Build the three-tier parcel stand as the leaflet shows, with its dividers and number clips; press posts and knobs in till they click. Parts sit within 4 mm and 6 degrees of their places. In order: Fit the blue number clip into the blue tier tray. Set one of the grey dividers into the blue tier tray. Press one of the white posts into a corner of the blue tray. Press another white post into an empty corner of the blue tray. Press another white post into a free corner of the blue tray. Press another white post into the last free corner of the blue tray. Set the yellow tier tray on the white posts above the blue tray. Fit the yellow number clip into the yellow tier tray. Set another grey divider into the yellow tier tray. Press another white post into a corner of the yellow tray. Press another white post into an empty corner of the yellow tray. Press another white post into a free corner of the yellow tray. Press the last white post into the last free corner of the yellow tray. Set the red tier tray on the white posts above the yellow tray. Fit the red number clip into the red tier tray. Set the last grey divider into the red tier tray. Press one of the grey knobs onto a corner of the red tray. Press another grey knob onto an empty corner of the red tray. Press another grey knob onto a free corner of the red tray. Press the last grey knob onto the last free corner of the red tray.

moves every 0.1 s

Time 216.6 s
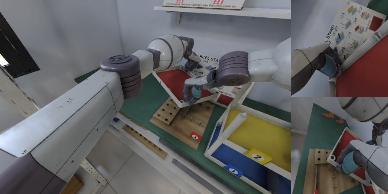C542 R555599354505600497466505594000t522548653i530565654m506565654e650500270 L579602439495593537406508466000t521451653i534435655m509433654e481547329 E499542

R504494495500498500500 L496493497500498501500
R509488491500494500500 L491487495500494501500
R516480486500490500500 L485479493500490500500
R519475482499487500500 L481474489500487500500e463472508
R523470481499485500500 L477471486500485500500e461469507
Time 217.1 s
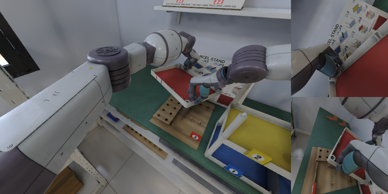C543 R561592349506600498455505589000t522548653i530565654m506565654e656501259 L574596437490593535411508454000t521451653i534435655m509433654e471540332 E499542

R525468481499484500500e523523457 L475468485500484500500e463475505
R525468483500483500500 L474468484500483500500e466478503
R525469485499483500500t502522491m501493497 L475467483500483500500
R524468486499483500500 L474467482500483500500
R524467487499483500500 L473468480499483501500
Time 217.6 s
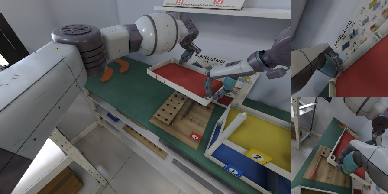C542 R573577341506600500431504573000t522548652i530565654m506566654e666514240 L560580429481593532428509431000t521452653i534435654m509433654e453527334 E499542

R523467489499483500500 L473467478499483501500
R523467491499483500500 L473467477500483501500e482470496
R521468492498483500500 L474467476500483501500e482470494
R520469494499483499500 L474468476499483501500e485472494
R518471496499485499500 L476470477499485501500e487475494
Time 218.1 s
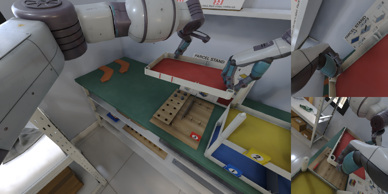C542 R584561337506600502413504549000t522548652i530566654m506566654e668520234 L547564417473593525451509413000t521452653i534435654m509433654e443514332 E499542

R515475497499487500500e499495501 L478476478499486501500e490479494
R512478498499489500500e498492503 L483477482499489501500e493480494
R510485498498491499500e498495505 L486485485498491501500m499508496
R507487499499494499500e498493503 L490487490499493501500
R504492500499496499500e498494504 L493491493500495501500
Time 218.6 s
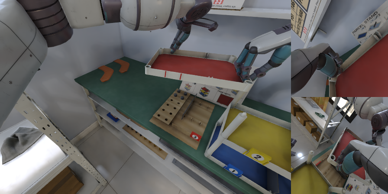C542 R589551336506600503406504533000t522548652i531566654m506566654e668517235 L538554408469593519467508406000t522452653i534435654m509433654e438505330 E499542

R502496499e499496501 L496496497
Re499498502 L498498500499499501500
R501499500499500500500 L500500501
R501500500
hold
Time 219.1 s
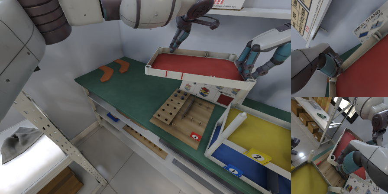C542 R590549336506600503405505530000t522548652i531566654m506566654e667516235 L537553407468593518470508405000t522452653i534435654m509433654e438504329 E499542

hold
hold
Rt503521492i498486494 B500500497
B501502488
B502504475
B503506461
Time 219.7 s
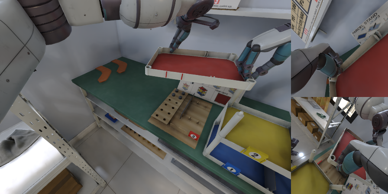C542 R590550336506600502405505530000t521548652i528566654m506566654e667516235 L537553407468593518470508405000t522452653i534435654m509433654e439504329 E499542

B504507449
B505508438
B506510430
B506511423
B507511419
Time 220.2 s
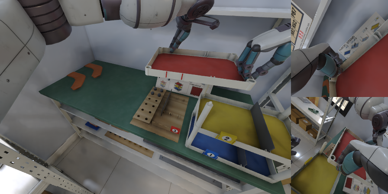C542 R590550336506600502405505530000t521548652i528566654m506566654e667516235 L537553407468593518470508405000t522452653i534435654m509433654e438504329 E499542

B507511417
B507511418
B506511422
B506510428
B505509436
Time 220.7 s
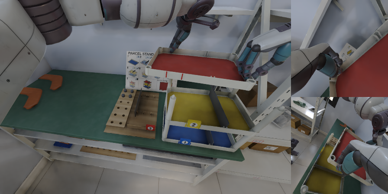C542 R590550336505600502405504530000t521548652i528566654m506566654e667517235 L537553407467593518470508405000t522452653i534435654m509433654e438504329 E499542

B504508445
B503506457
B502504470
B501502485
hold
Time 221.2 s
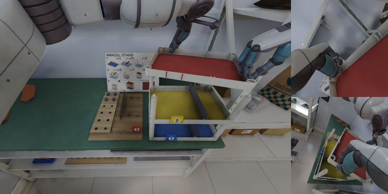C542 R590550336506600502405505530000t521548652i528566654m506566654e667517235 L537553407467593518470508405000t522452653i534435654m509433654e438504329 E499542

hold
hold
hold
hold
R501499499500500500500 L500499499500500500500
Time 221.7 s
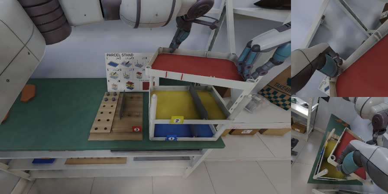C542 R590550336506600502405505530000t521548652i528566654m506566654e667516235 L537553407468593518470508405000t522452653i534435654m509433654e439504329 E499542

R503499500500497500500 L496499495500497500500
R505500500500494500500 L491500490500494501500
R508500501499491500500 L487501483499491501500
R511500501499489500500 L484500478499489501500
R511500502499488500500 L483499476499487501500
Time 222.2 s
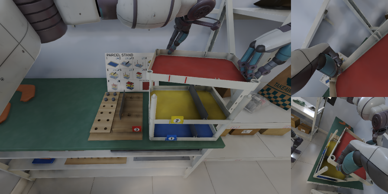C542 R592550336505600503402504521000t521548652i528566654m506566654e667516236 L533553402466593515479508403000t521452653i534435654m509433654e436503329 E499542

R510500502499488500500 L484499476500487501500e495490496
R508500502499489500500 L487500479500489501500t500478491i497511495
R506500502500492500500 L489500483499492501500
R504500502500494499500 L492501488498494501500
R503499502500496499500 L494500492499495501500
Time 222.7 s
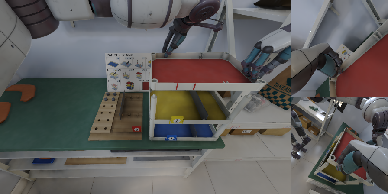C542 R596550338504600504400504503000t521548652i528566654m506566654e666513239 L526553391464593509497508400000t521452653i534435654m509433654e433500328 E499542

L497500496
R501500499 L499500498
hold
hold
hold
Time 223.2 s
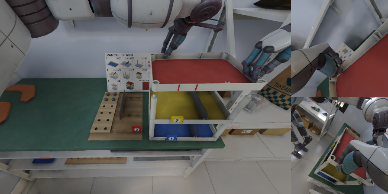C542 R597550338504600504400504500000t521548652i528566654m506566654e666513240 L525553389463593508500508400000t521452653i534435654m509433654e433500328 E499542

R500509500499500501500 L499508501499500501500
R499517500498500502500 L499515502498500502500
R500521501 L499519502
R500516501 L500515502498501502500
R500512500499501500500 L500512501e501503501
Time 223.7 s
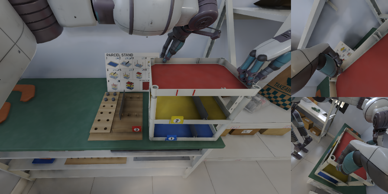C543 R596557338502600502400502500000t521548652i528566654m506566654e666515240 L525559389462592506500507400000t521452653i534435654m509433654e434503328 E499542

R499510498 L499510500e502502501
R500509498 L499509499
R500508499 L500509500
R501505500 L500506501
hold
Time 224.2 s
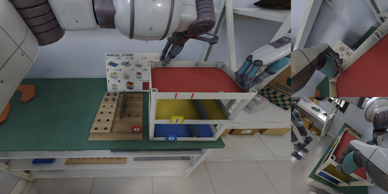C542 R596561338502600502400502500000t521548652i528566654m506566654e666516240 L525563389461592506500506400000t521452653i534435654m509433654e434505329 E499542

L500500500500500500500
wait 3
R500501500500500500500t501511496i501493497m500496498 L500501501t500489496i499506498m500504498
Rt500499500i500499500m500499500 Lt501500500i500501500m500501500
Ri500501500m500501500 Lt500501500i500499500m500499500
L500501501
